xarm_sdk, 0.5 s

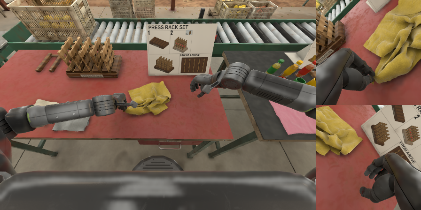R 453 -199 918, 0 0 -100, 86 52 0, 28, tips 15 26 125, 21 68 126, 4 69 126, -12 69 122, -28 71 109. L 399 181 851, 0 0 -100, -100 -2 0, 0, tips 13 -43 124, 22 -51 126, 2 -50 126, -12 -47 122, -28 -49 109. Base. Head 0 57. Camera 67 0 1416, 53 0 -85, 0 -100 0
right.set_servo_cartesian([452.6, -198.8, 918.2, -179.9, -0.1, 121.2])
right.set_gripper_position(246)
right.move_thumb(15.1, 25.7, 124.6)
right.move_index(20.9, 68.4, 125.6)
right.move_middle(4.2, 68.6, 125.6)
right.move_ring(-12.3, 69.0, 121.5)
right.move_little(-27.8, 71.0, 109.0)
left.set_servo_cartesian([399.1, 181.2, 850.7, 179.8, 0.2, -88.6])
left.set_gripper_position(0)
left.move_thumb(13.1, -42.6, 123.6)
left.move_index(21.6, -51.0, 125.9)
left.move_middle(2.5, -49.7, 125.7)
left.move_ring(-12.3, -47.0, 121.6)
left.move_little(-27.7, -48.9, 109.0)
base.move(0.0, 0.0, 0.0)
head.move(0.1, 57.4)

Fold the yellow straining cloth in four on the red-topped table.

right.set_servo_cartesian([449.1, -171.6, 912.3, -179.7, 0.2, 107.7])
right.set_gripper_position(229)
right.move_thumb(15.1, 26.7, 124.6)
right.move_index(20.9, 67.4, 125.6)
right.move_middle(4.2, 67.6, 125.6)
right.move_ring(-12.4, 68.0, 121.5)
right.move_little(-27.7, 70.8, 108.9)
left.set_servo_cartesian([399.2, 181.2, 850.7, 179.8, 0.2, -88.6])
left.move_thumb(22.0, -84.1, 97.1)
left.move_index(17.9, -23.2, 110.8)
left.move_middle(5.1, -37.1, 118.3)
left.move_ring(-12.2, -47.4, 121.4)
left.move_little(-28.0, -48.6, 108.9)
base.move(0.0, 0.2, 0.0)
head.move(0.2, 57.3)
